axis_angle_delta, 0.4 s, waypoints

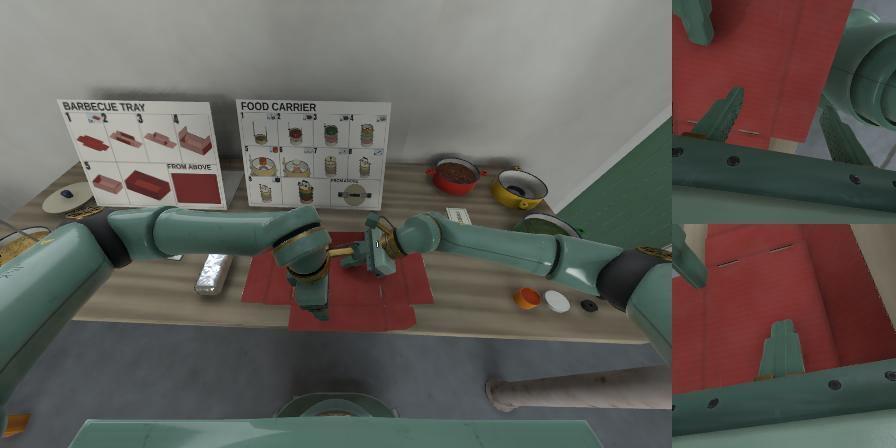R 451 -27 24, 1 76 -64, 100 -2 0, 0. L 350 25 76, 0 -13 -99, -100 1 -1, 80. Base. Head 0 52. Camera 173 0 531, 62 0 -78, 0 -100 0

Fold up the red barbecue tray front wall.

right position: 0.6 0.0 -0.1; rotation: -0.32 -0.78 -0.54 0.2
left position: -2.3 -1.7 -4.1; rotation: 0.64 -0.77 0.02 11.5
base: 0.0 0.0 0.0
